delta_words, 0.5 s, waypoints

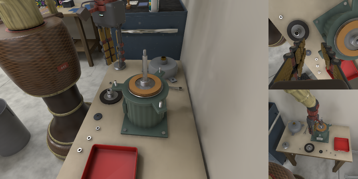R -81 252 452, 0 100 -1, 80 -1 -60, 38. Camera 1191, -4 66 75, 100 6 0

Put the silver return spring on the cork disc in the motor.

R left 57 down 139 away 43
